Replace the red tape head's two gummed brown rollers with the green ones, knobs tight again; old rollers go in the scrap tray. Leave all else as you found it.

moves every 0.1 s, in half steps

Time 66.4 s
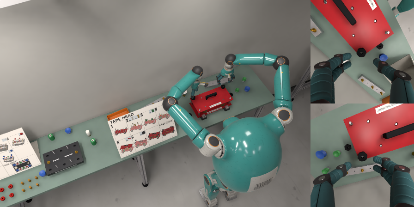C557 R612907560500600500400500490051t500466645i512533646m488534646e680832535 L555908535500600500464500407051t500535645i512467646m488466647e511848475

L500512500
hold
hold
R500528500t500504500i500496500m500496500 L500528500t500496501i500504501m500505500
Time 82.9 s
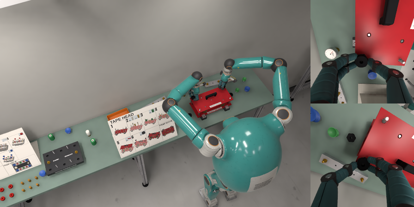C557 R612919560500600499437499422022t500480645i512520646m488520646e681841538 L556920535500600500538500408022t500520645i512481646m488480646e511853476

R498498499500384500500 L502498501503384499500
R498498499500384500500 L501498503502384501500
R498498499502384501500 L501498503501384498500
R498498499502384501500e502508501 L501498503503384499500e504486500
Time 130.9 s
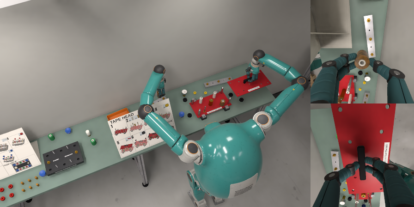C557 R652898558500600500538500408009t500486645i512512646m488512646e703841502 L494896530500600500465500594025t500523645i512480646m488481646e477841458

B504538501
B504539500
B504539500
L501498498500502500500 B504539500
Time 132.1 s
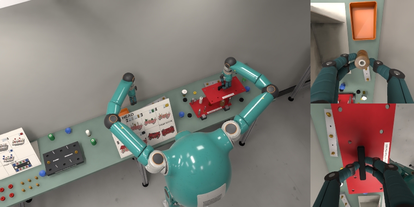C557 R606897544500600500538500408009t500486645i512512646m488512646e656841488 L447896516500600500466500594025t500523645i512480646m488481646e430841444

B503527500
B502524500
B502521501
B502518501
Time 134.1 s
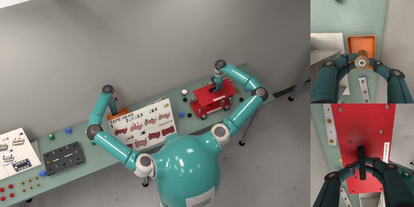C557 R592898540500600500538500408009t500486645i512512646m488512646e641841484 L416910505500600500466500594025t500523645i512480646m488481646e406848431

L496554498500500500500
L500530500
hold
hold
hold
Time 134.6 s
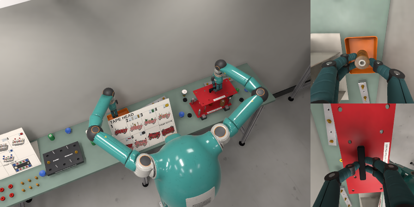C557 R592897540500600500538500408009t500486645i512512646m488512646e641841484 L416917505500600500466500594025t500523645i512480646m488481646e405851431

L504530495500488500500
L506560491500478500500
L503576493500484500500
L501568498
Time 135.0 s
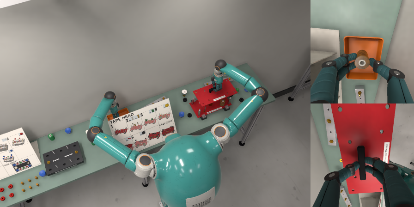C557 R592898540500600500538500408009t500486645i512512646m488512646e641841484 L417926503500600500457500590025t500523645i512480646m488481646e404855431

L500554500
L500534500
L500516500
L500504500
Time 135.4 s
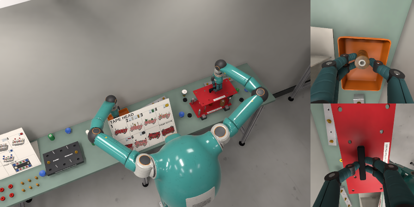C557 R592898540500600500538500408009t500486645i512512646m488512646e641841484 L417936503500600500456500590025t500523645i512480646m488481646e405859432

hold
hold
Lt500492498i500507498m500506498
Rt500538473 Lt500501500i500501500m500501500
Lt500501500i500499500m500499500
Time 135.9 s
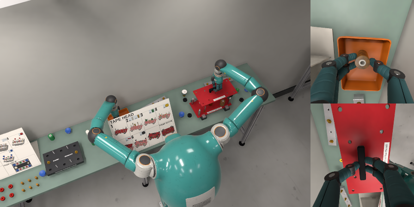C557 R592898540500600500538500408009t500486645i512512646m488512646e641841484 L417936503500600500456500590027t500525646i512479647m488481646e404860432

Lt500502500i500497500m500497500
Lt500503500i500496500m500496500
L498496499t500507500i500491500m500490500e502490501
L498484499t500512500i500487500m500486500
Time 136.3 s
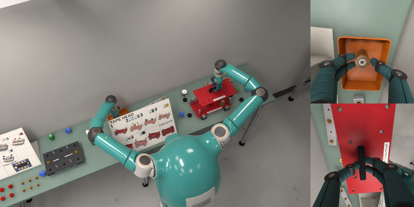C557 R592898540500600500538500408009t500486645i512512646m488512646e641841484 L417936503500600500456500590035t500528646i512475647m488476647e405859432

L500468500500502500500t500509500m500488500
L502448496500510500500
L497432492500522500500
L480420475498546499500
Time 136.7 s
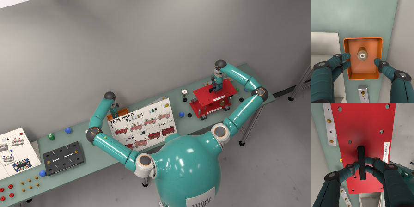C557 R592898540500600500538500408009t500486645i512512646m488512646e641840484 L416924502500600500468500595055t500537646i512465647m488465647e404854430

L461424452498566499500
L441448428498566499500
L426478411498554499500
L420496405498532499500
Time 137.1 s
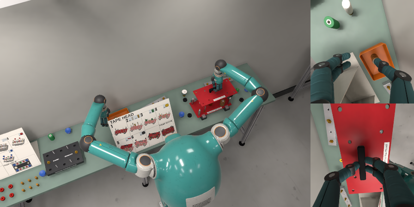C557 R592898540500600500538500408009t500486645i512512646m488512646e641841484 L403914486500600500511500599055t500537646i512464647m488465647e398849415

L421500403
L421500403
L422502406
L433514416
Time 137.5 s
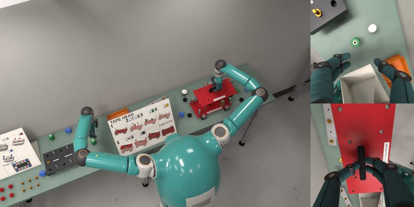C557 R592898540500600500538500408009t500486645i512512646m488512646e641841484 L388914468500600500513500599055t500537646i512464647m488465647e394848394

L445526432
L468540461
L487548488
L498534499e500500506
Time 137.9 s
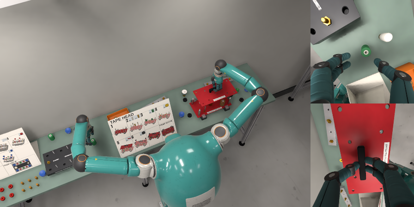C557 R592898540500600500538500408009t500486645i512512646m488512646e641841484 L380922459500600500513500599055t500537646i512464647m488465647e394849387

Le501496503
hold
hold
L499520513t500496500i500504500m500504500
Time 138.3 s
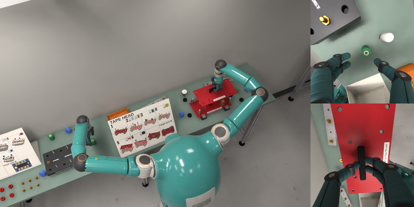C557 R592898540500600500538500408009t500486645i512512646m488512646e641840484 L380924459500600500512500599055t500537646i512464647m488465647e394848387

L498538525t500495500i500505500m500505500
L498550521t500495500i500505500m500505500
L497552507t500495500i500505500m500505500
L498544499t500494500i500505500m500505500
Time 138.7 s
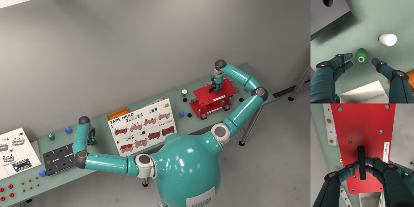C557 R592898540500600500538500408009t500486645i512512646m488512646e641840484 L380934463500600499512501599043t500531646i512470647m488470647e393852393

L501532498t500494500i500505500m500505500
L500516500t500494500i500505500m500505500
Lt500494500i500505500m500505500
Lt500494500i500505500m500505500
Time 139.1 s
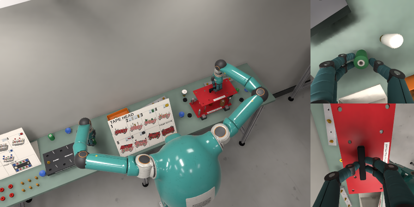C557 R592898540500600500538500408009t500486645i512512646m488512646e641840484 L380938463500600500512500599030t500523646i512476647m488476647e393854394

Lt500494500i500505500m500505500
Lt500499500i500501500m500505500
Lt500496498i500503499m500502499
Lt500490496i500507498m500506498
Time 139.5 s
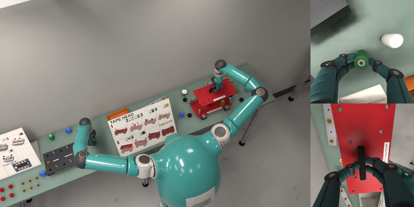C557 R592898540500600500538500408009t500486645i512512646m488512646e641840484 L380937463500600500512500599027t500522646i512477647m488478647e393854393

L500496500t500483493i500512496m500510496
L500478500t500483494i500513496m500512496
L501456498
L501432498i500513496m500512496
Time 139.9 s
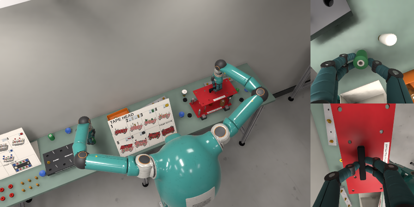C557 R592898540500600500538500408009t500486645i512512646m488512646e641840484 L380931462500600500512500599024t500520645i512478647m488479646e393852392

L500410500
L503392499500496500500
L505380498500490500500
L513376495501488498500
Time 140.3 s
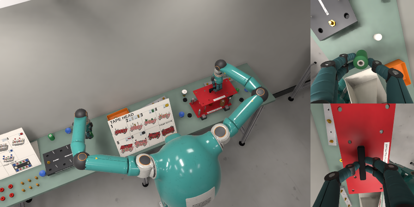C557 R592898540500600500538500408009t500486645i512512646m488512646e641840484 L381907462500600500508500600024t500520645i512478647m488479646e394846389

L520376493500486500500e509464495
L533380492500486500500e510464497
L547384491498488499500
L561392488498488499500
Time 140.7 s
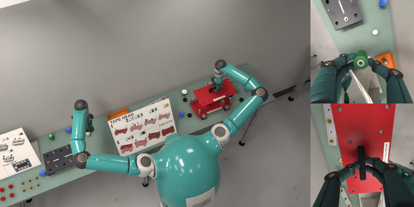C557 R592897540500600500538500408009t500486645i512512646m488512646e641840484 L389881461500600500499500600024t500520645i512478647m488479646e396839388

L577406486500488500500
L594424482500488500500
L605440480500488500500
L616462480501488498500
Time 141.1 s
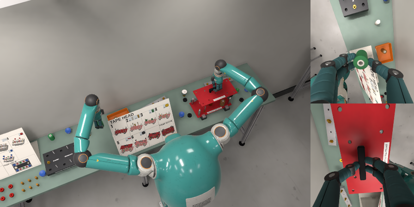C557 R592898540500600500538500408009t500486645i512512646m488512646e641840484 L410866457499600501489499599024t500520645i512478647m488479646e398835388

L621480478499488497500e510480508
L623498479499488497500e510478513
L625510480501488498500
L622528481501488498500
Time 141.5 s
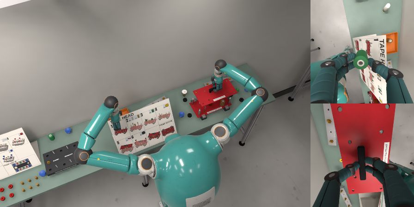C557 R592898540500600500538500408009t500486645i512512646m488512646e641841484 L436866452499600501480499598024t500520645i512478647m488479646e400830390

L616544480499488497500
L606566483499488497500
L592584486501488498500
L574602489499488497500
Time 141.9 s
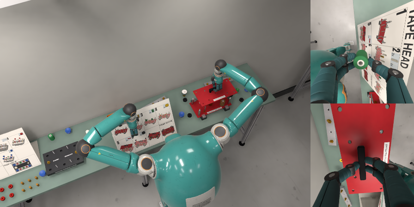C557 R592898540500600500538500408009t500486645i512512646m488512646e641841484 L455878449498600500473499596024t500520645i512478647m488479646e401829399

L555608492500488496500e503512545
L532580496502492496500
L514542497501496498500
L505524498
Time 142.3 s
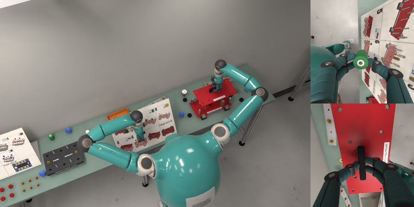C557 R592897540500600500538500408009t500486645i512512646m488512646e641841484 L463895448499600500466500594024t500520645i512478647m488479646e402831406

L503522499501498498500
L503522499501498498500
L503522499
L503522499500498500500
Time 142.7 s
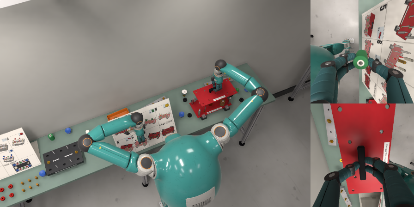C557 R592898540500600500538500408009t500486645i512512646m488512646e641841484 L464900448500600500465500594024t500520645i512478647m488479646e401833408

L504522500e493538523
L504520500e484586539
L503522499499500502500e480620548
L503524499e492646557
